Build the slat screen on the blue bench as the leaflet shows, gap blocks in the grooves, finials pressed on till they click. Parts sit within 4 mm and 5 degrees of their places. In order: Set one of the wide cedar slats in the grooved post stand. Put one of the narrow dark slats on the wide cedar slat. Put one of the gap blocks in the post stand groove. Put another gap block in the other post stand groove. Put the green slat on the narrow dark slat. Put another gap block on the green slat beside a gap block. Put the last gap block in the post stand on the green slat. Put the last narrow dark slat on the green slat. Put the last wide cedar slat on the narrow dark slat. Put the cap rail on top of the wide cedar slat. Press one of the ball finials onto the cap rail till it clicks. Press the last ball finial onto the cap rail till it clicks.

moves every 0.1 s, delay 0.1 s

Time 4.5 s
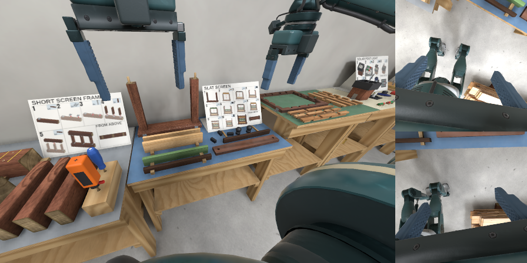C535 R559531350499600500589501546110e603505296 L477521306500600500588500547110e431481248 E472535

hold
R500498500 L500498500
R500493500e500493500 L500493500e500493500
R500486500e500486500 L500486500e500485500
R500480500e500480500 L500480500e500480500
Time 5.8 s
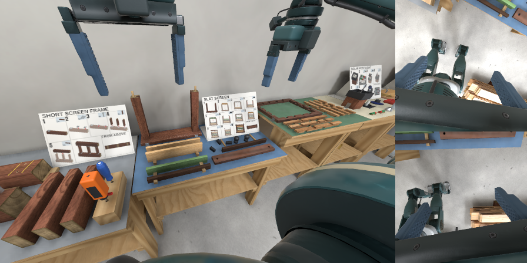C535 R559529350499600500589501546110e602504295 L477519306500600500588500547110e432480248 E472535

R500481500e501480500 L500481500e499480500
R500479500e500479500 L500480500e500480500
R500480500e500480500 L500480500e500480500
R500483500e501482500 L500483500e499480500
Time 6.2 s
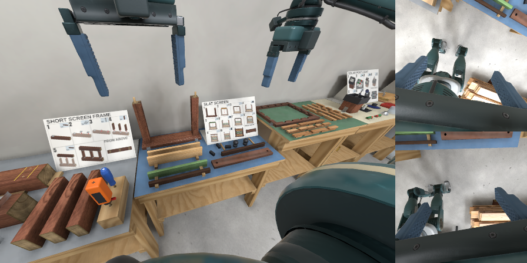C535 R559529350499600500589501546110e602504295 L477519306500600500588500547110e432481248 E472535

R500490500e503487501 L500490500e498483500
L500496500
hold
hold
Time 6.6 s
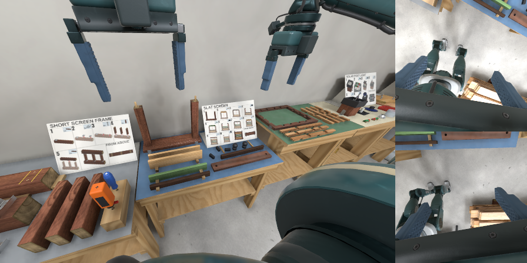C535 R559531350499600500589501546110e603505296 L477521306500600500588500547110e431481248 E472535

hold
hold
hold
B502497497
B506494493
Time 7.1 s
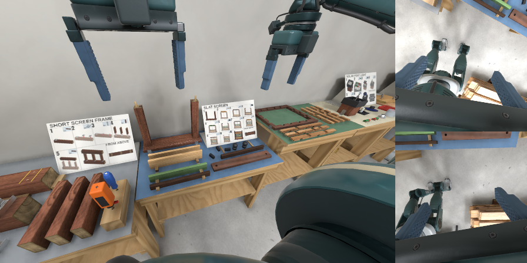C535 R559531350499600500589500546110e603505296 L477521306500600500588499547110e431481248 E472535

B510489488
B513485484
B516482480
B519478476
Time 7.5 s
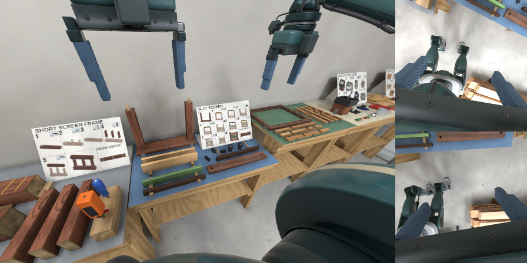C535 R559531350499600500589501546110e603505296 L477521306500600500588500547110e431481248 E472535

B522474471
B524472468
B526469466
B528467464
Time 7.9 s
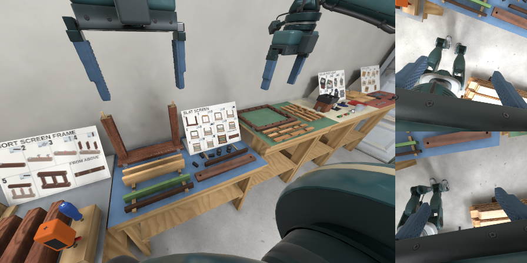C535 R559531350499600500589501546110e603505296 L477521306500600500588500547110e431481248 E472535

B530464461
B531463459
B532462458
B533461457
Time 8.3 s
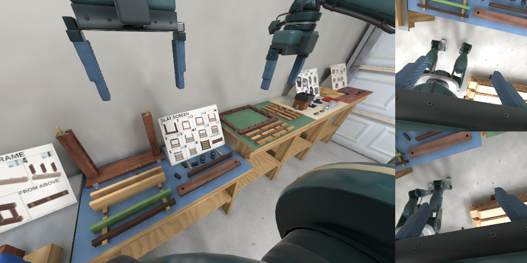C535 R559531350499600500589501546110e603505296 L477521306500600500588500547110e431481248 E472535

B533461457
B533461457
B532461458
B532462459
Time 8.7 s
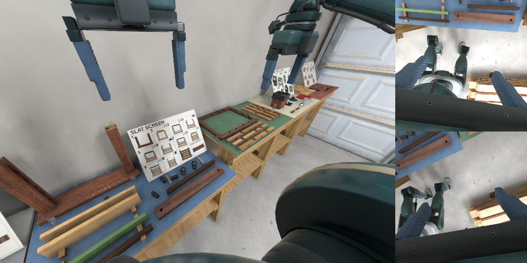C535 R559531350499600500589501546110e603505295 L477521306500600500588500547110e431481248 E472535

B530464460
B529466462
B527468465
B525470468
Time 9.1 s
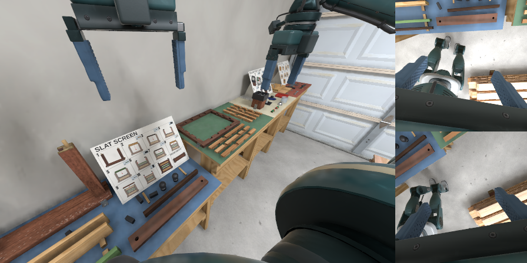C535 R559531350499600500589501546110e603505296 L477521306500600500588500547110e431481248 E472535

B522474471
B520477474
B517480478
B514484482
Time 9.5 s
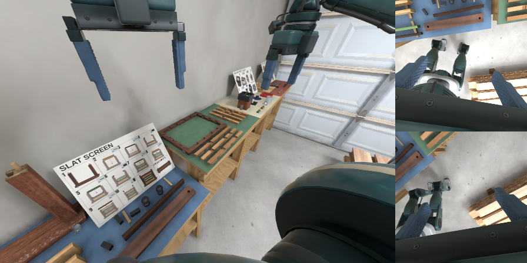C535 R559531350499600500589501546110e603505295 L477521306500600500588500547110e431481248 E472535

B511488486
B508492491
B504496496
hold
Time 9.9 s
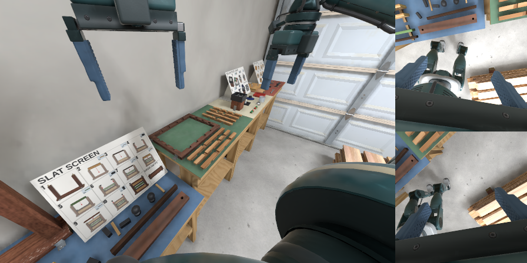C535 R559531350499600500589501546110e603505295 L477521306500600500588500547110e431481248 E472535

hold
E503500
E518501
E544502
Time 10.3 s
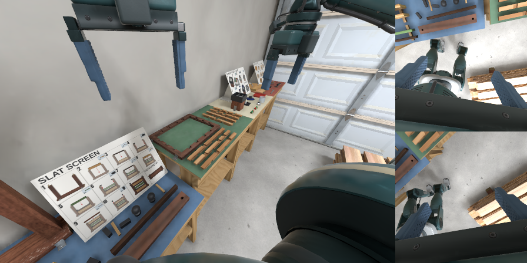C535 R562531349499600500590501544110e604505294 L478521306500600500589500546110e432481249 E473535

E577503
E609503
E633504
E646505
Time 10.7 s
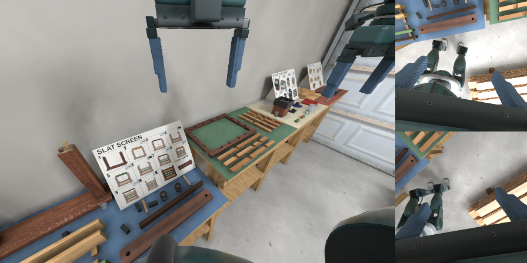C536 R604530314499600500600501505110e621505247 L511520308500600500600500507110e446480274 E496536

E648505
E637505
E616504
E587503
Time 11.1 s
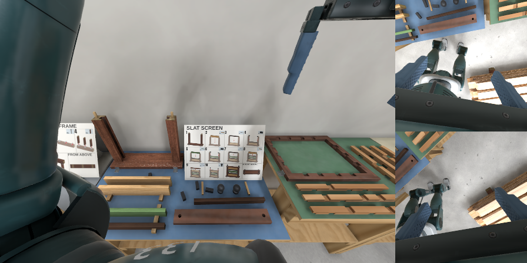C537 R635530238500600501585501447110e610504173 L554520287500600500586500448110e481480296 E531537

E552502
hold
hold
hold
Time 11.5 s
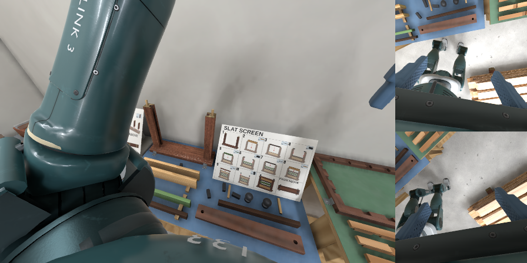C538 R634530214500600501574501433110e598504154 L564520276500600500575500434110e494480298 E542538

hold
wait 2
L492508506500496500460
L485517513500492500460
L480521518500490500460
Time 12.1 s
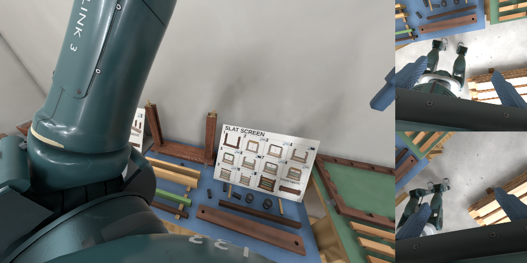C538 R634530213500600501574501432110e598504154 L562522277500600500578500437105e490479302 E542538

L479523519500488500460
L475528522500486500460e472498517
L471532524500484500460e468499517
L469533526500483500461e468502518
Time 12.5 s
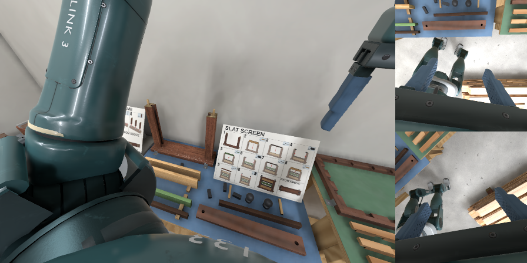C538 R634530213500600501574501432110e598504154 L552534286501600500588499453069e478479310 E542538

L469533526500484500500e470504517
L469534526500484500500
L469534526500483501500e472514523
L470534527500483501500e474518525
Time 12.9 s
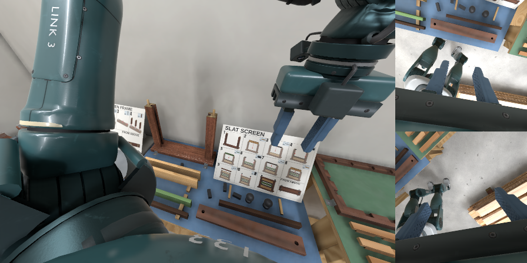C538 R634530213500600501574501432110e598504154 L538549298501600500597499477034e465483318 E542538

L470534527500483500500e473522526
L469534526500484500500e471522524
L469534526500484500500e471527523
L469534526500483501500e470533523
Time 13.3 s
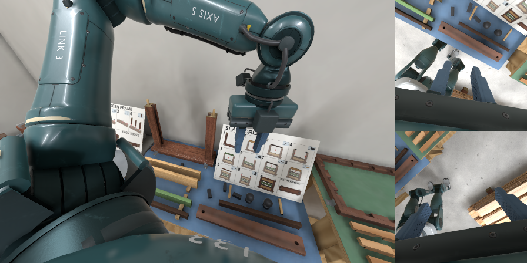C538 R634530213500600501574501433110e598504154 L525564309501600499600499502034e453493329 E542538

L469534526501483501500e468541524
L469534527501483500500e466547522
L470534526500484500500e465549517
L470534526500483500500e464548510
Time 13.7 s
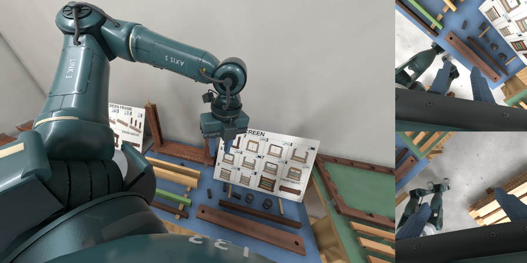C538 R634530213500600501574501433110e598504154 L512579321501600499596499527034e438513338 E542538

L470534527501483500500e464544502
L469534526501484501500e466538496
L469534526500484501500e466536492
L470534526500483500500e470533489
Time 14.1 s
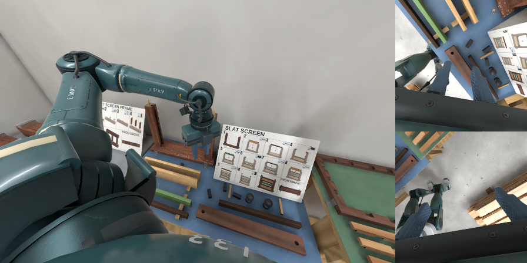C538 R634529213500600501574501432110e598504154 L498594332500600500586500551034e422531337 E542538

L470534526501483500500e473529487
L469534526501484500500
L469535526500484500500
L470534527500483500500
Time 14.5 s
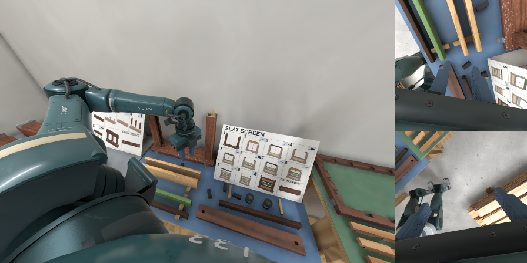C538 R634530213500600501574501432110e598504154 L485610344501600500571500571034e411542331 E542538

L470534526500483501500
L470535526501483500500
L471535525501483500500
L474534522500484500500
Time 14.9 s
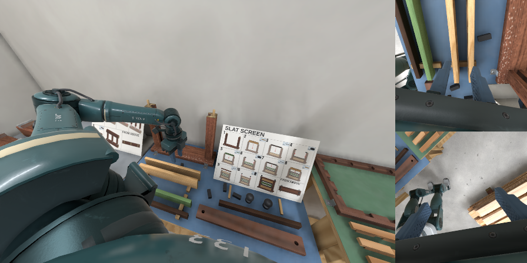C538 R634530213500600501574501432110e598504154 L471625355500600500550500587034e407545328 E542538

L479532518500486500500
L485526513501489500500
L492518507501493500500
L497509503
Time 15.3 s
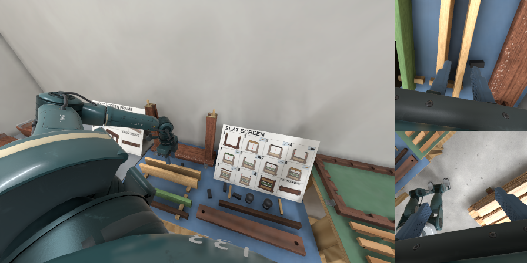C538 R634530213500600501574501432110e598504154 L463638362500600500532500595034e408545329 E542538

L500502501500499500500
hold
L500500500
L500502500
L501510500e504503502
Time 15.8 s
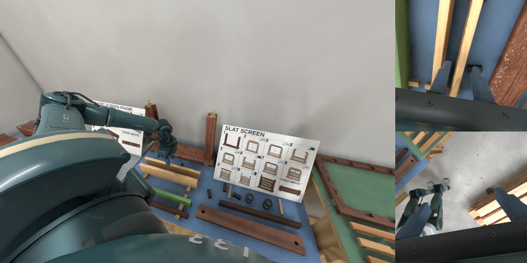C538 R634530213500600501574501432110e598504154 L463640363500600500530500595034e409545329 E542538

L501518501e508504506
L501522501e510506506
L501522501
L500521500
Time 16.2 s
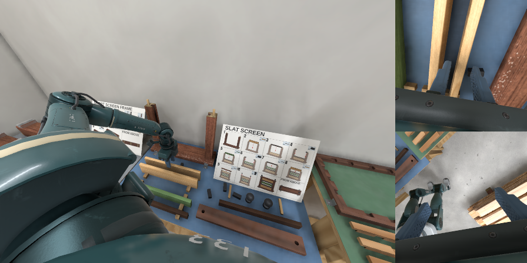C538 R634529213500600501574501432110e598504154 L463647363500600500530500595034e413547332 E542538

L501517500
L500512499
L499507500
L500503500
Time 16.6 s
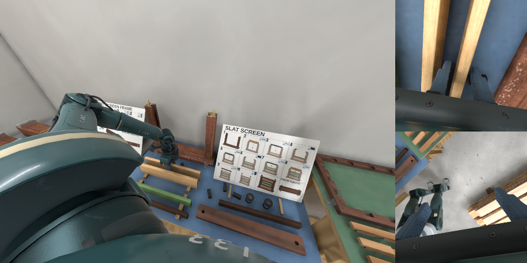C538 R634529213500600501574501432110e598504154 L463653363500600500530500595034e416549334 E542538

hold
hold
L500499500500500500466
hold
hold
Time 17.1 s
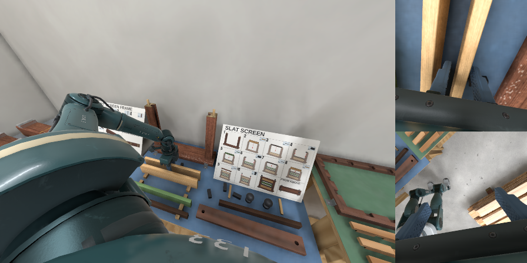C538 R634529213500600501574501432110e598504154 L463654363500600500530500595029e416549334 E542538

hold
hold
hold
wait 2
L500489500
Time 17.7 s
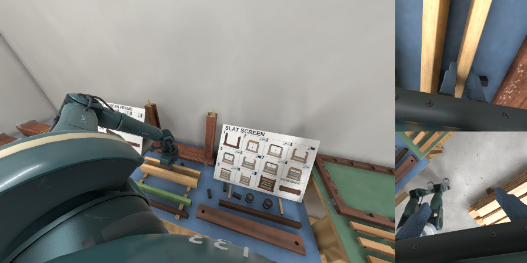C538 R634529213500600501574501432110e598504154 L463654363500600500531500595016e416549334 E542538

L500477500
L501468502
L501464503
L502461506
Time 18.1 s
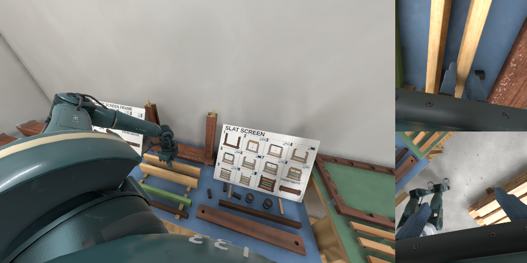C538 R634529213500600501574501432110e598504154 L463643364500600500531500595016e410546330 E542538

L503459508
L503456511
L504455512
L504452513
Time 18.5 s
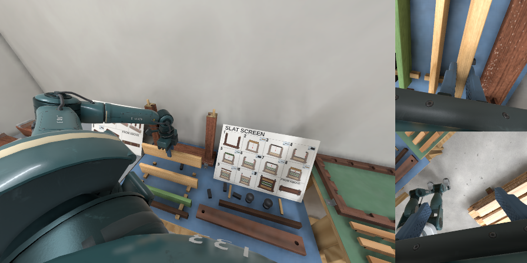C538 R634529213500600501574501432110e598504154 L464625367500600500531500595016e406545327 E542538

L505451514
L505450514
L505449515
L505448515
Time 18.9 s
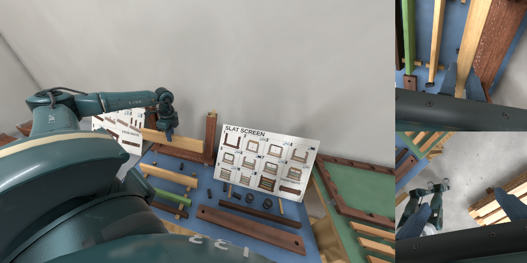C538 R634529213500600501574501432110e598504154 L466603373500600500531500595016e408543328 E542538

L505448516
L505449516
L506449517e518484512
L507451522
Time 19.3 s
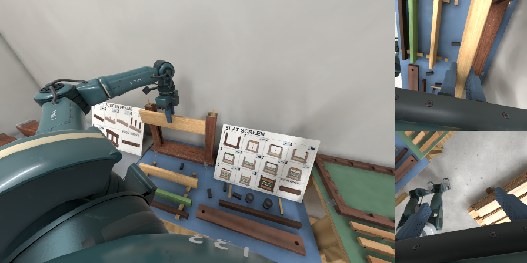C538 R634529213500600501574501432110e598504154 L469581380500600499531500595016e414538333 E542538

L509456527501499500500
L511468532
L512480535
L510491530
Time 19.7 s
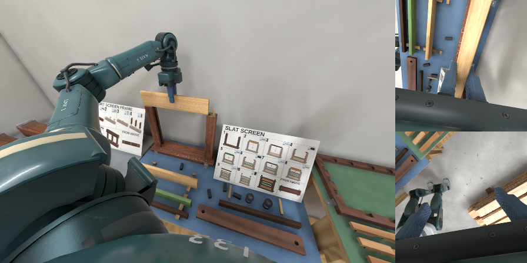C538 R634530213500600501574501432110e598504154 L473564393501600500530500595016e427531340 E542538

L507499522
L503502511
hold
L499500500
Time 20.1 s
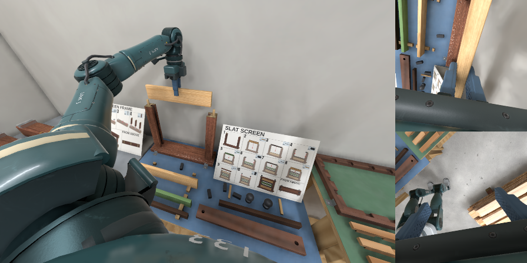C538 R634530213500600501574501432110e598504154 L475563400500600500530500595016e433530342 E542538

hold
L500501500
L500509500
L500518500
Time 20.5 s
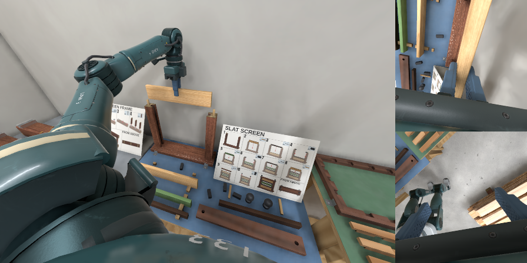C538 R634530213500600501574501432110e598504154 L475565400500600500530500595016e432530342 E542538

L500521500
L501519500
L501515500
L500512500
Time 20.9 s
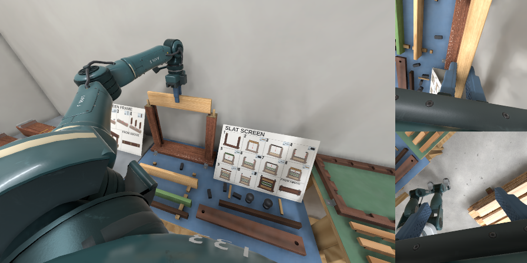C538 R634530213500600501574501432110e598504154 L475573400500600500530500595016e431533342 E542538

L500512500500501500500
L500517500
L500525500
L500531500
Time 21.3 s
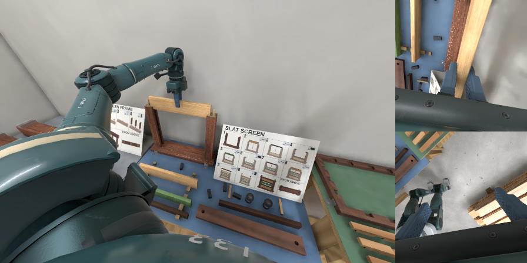C538 R634530213500600501574501432110e598504154 L475581400500600500531500595016e430536342 E542538

L500537500
L500541500
L500543500e500507500
L500543500
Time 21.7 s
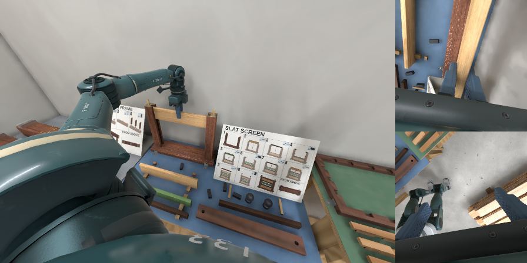C538 R634530213500600501574501432110e598504154 L475599400500600500531500595016e429540342 E542538

L500542500
L500542500
L500542500
L500542500
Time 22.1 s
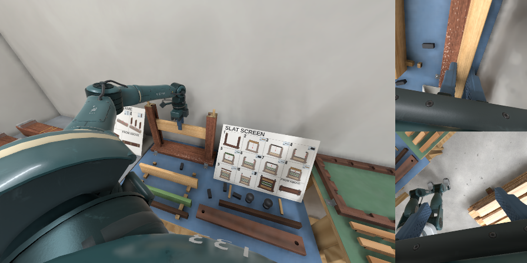C538 R634529213500600501574501432110e598504154 L475618401500600500531500595016e431545343 E542538

L500542500
L500542500
L500539500
L500536499
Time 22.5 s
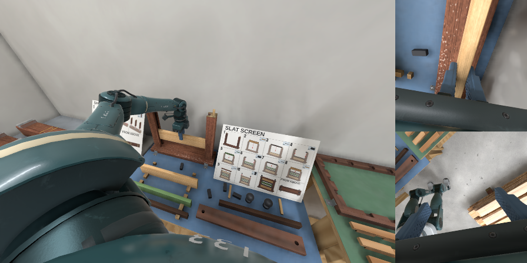C538 R634529213500600501574501432110e598504154 L475636401500600500531500595016e436552344 E542538

L500529499
L500522500
L500515500500500500500
L500509500
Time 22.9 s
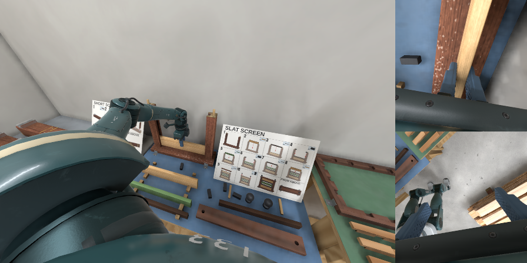C538 R634530213500600501574501432110e598504154 L475647400500600500530500595016e440557344 E542538

L500504500
hold
hold
L500502500500500500518
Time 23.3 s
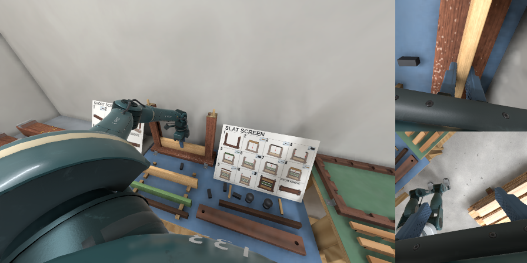C538 R634530213500600501574501432110e598504154 L475647401500600500530500595016e440558344 E542538

hold
L500501500
hold
hold
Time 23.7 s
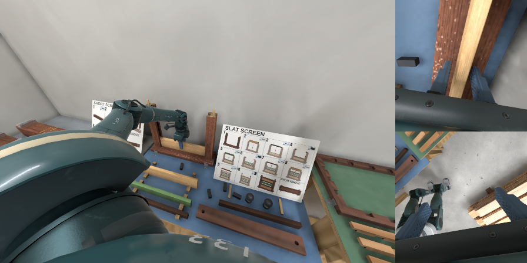C538 R634530213500600501574501432110e598504154 L475648401500600500530500595034e440558344 E542538

hold
L500489500
L500477499
L498466492
L494465481
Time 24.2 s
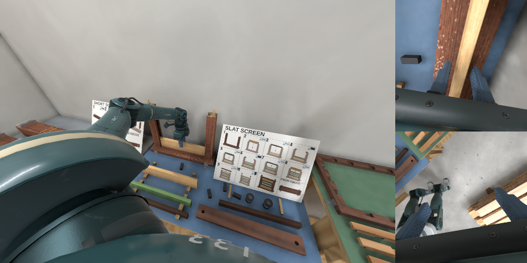C538 R634530213500600501574501432110e598504154 L475641400500600500530500595034e435553343 E542538

L489478467
L485495455
L484505449
L484507448
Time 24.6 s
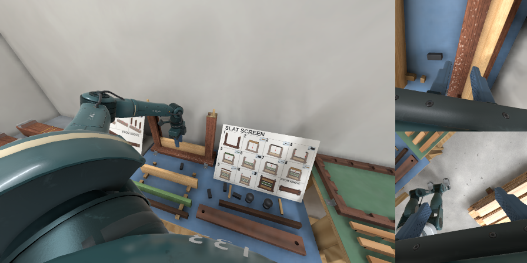C538 R634530213500600501574501432110e598504154 L470634384500600501530499595034e418548336 E542538

L484508448
L483508448
L484508448
L484508449
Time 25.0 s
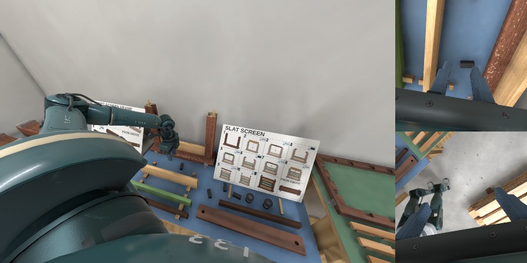C538 R634530213500600501574501432110e598504154 L463637362500600501530499595034e405546326 E542538

L484508449
L484508449
Re500499500 L484508450e483495479
L484510449e485496480
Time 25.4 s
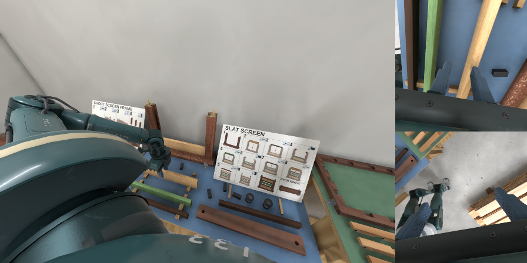C538 R634530213500600501574501432110e598504154 L456641340500600501530499595034e397543317 E542538

L487511454e489496485
L487513459
L491514472
L494513483
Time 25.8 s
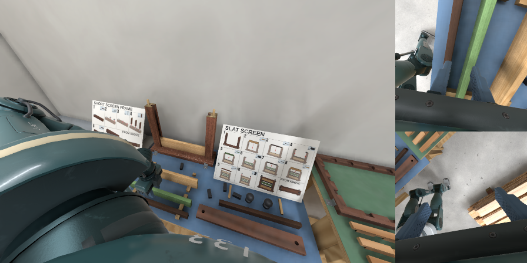C538 R634530213500600501574501433110e598504154 L450646321500600501530499595034e394542313 E542538

L498508493
hold
L500500500
hold
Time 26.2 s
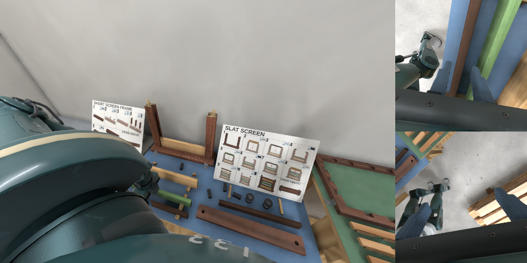C538 R634530213500600501574501432110e598504154 L449648318500600500530500595034e395542314 E542538

L500501500
L500508500
L500516500e510505516
L500521500
L500521500
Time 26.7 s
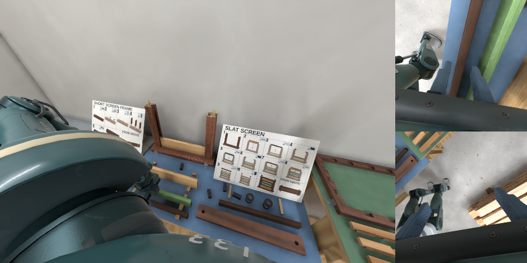C538 R634530213500600501574501433110e598504154 L449654318500600500530500595034e399545319 E542538

L500517500
L500514499
L500509500
L500505500
